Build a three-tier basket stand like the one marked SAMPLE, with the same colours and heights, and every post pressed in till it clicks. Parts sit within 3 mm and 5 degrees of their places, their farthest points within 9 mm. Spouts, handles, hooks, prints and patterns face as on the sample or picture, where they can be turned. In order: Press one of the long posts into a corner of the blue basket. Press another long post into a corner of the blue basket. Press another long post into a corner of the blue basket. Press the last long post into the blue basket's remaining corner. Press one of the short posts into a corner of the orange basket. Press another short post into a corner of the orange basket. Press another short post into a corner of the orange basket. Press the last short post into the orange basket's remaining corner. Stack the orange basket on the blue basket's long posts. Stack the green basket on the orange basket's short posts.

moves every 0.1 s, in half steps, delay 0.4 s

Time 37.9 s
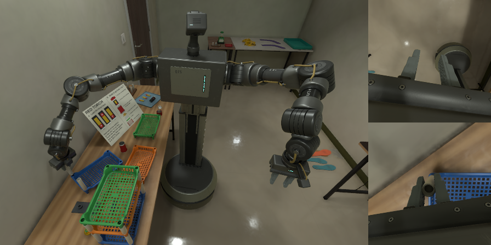C540 R342709394469594515543500590018e376608433 L592655340501600500404501529036e619572394

R497520501
R497524501
R495532503
hold
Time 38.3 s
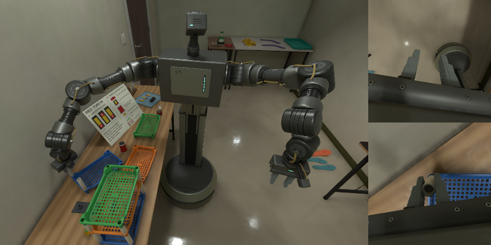C540 R342713394469594514543500590018e376613433 L593656340501600500404501529036e619572394

R495534503
hold
hold
hold
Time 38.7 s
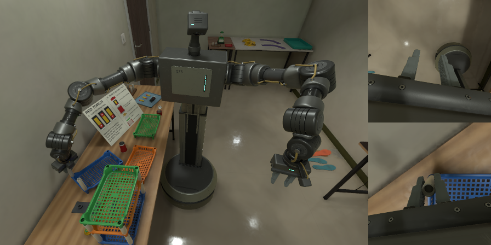C540 R342713394469594514543501590018e377615432 L594655341500600500404500529036e619572394

R497518501
R502504501500500500518
R500500500
R500500500
hold
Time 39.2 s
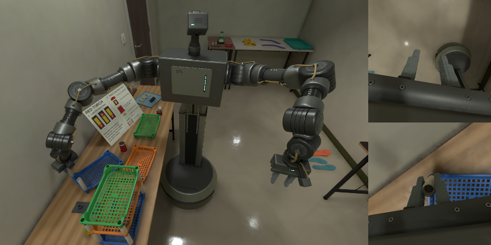C540 R342713394469594514543501590018e378615432 L594656341500600500404500529036e619572394

hold
hold
R500498500
R500486500
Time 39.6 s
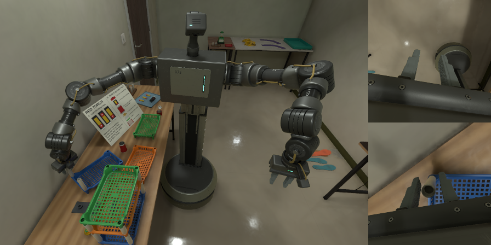C540 R342713394469594515543500590036e377614433 L592655340501600500404501529036e619572394

R500468500
R500442500
R504424501500504500500
R524428503500516500500
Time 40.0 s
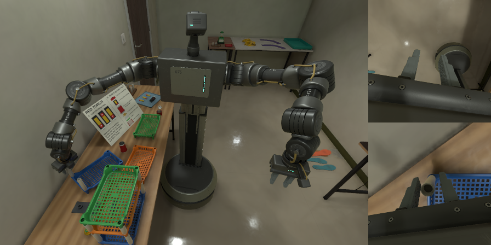C540 R342713394469594514543500590036e377614433 L592655340501600500404501529036e619572394

R544448506500528500500
R546468506500536500500
R538480506501538498500
R534486505501538498500e519492479
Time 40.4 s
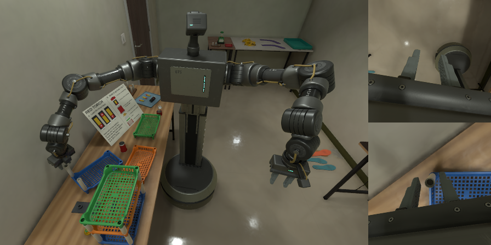C540 R343700394469594515545501589036e374607435 L593655340501600500404501529036e619572394

R536486505503538499500e522480476
R538484506502540501500e522478478
R542484505500540500500e516486484
R546484506500538500500e512486489
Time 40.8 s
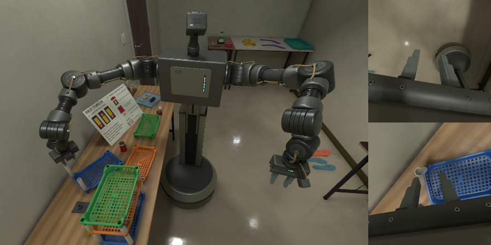C540 R352694395474594522566501575036e375603434 L593656340501600500404501529036e619572394

R549482505500538500500e514478488
R549482505500538500500e514474490
R551482504501538498500e511478493
R551484504501540498500e511480493
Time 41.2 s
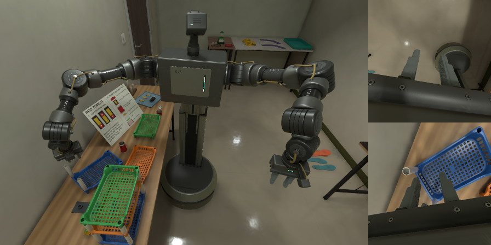C540 R360691396481594528584500554036e379599430 L593656340501600500404501529036e619572394

R553486504500540500500e508482496
R553486504500540500500e504482499
R553488504501540498500e501486503
R553490504501538498500e501484503
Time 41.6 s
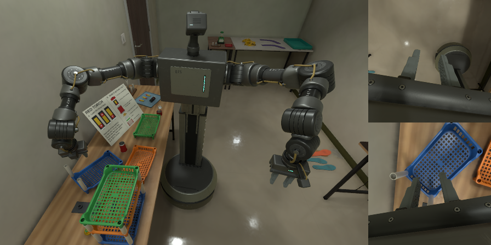C540 R370687397490594532596500529036e382594428 L593655340501600500404501529036e619572394

R556492503500538500500e496490507
R556494503500540500500e494498506
R556496503500540500500
R556498503501540498500
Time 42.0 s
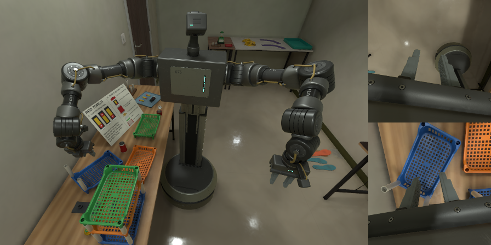C540 R381685398500594534600500500036e383591428 L593656340501600500404501529036e619572394

R554500502501538498500
R551502504500538500500
R549502503500540500500
R548504501501540498500
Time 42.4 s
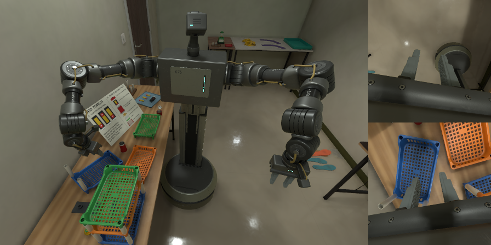C540 R393683398509594533596500472036e381590430 L593656340501600500404501529036e619572394

R546506500501540498500
R548506501500538500500
R548506501500538500500
R547510502500540500500
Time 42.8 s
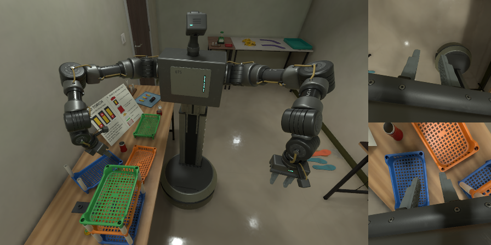C540 R404684398518594529585500447036e378592433 L593655340501600500404501529036e619572394

R550510501500540500500
R548512501500540500500
R548512501501538498500
R548512501499538497500
